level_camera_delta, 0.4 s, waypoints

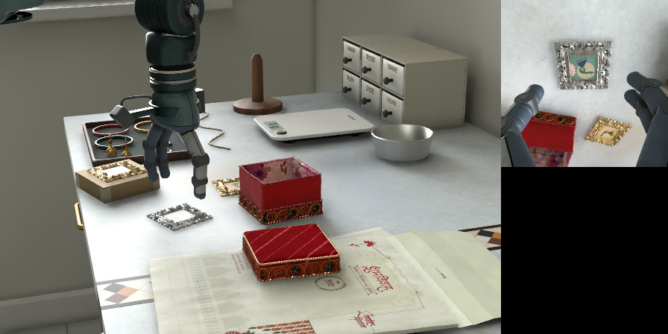R -106 362 1009, -1 100 1, -65 -1 76, 78, tips 0 -46 122, 10 45 123, -10 46 123. Camera 416, -1 33 95, 100 3 0

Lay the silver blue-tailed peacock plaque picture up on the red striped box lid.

R499539499500503500487t500507500i500492500m500492500
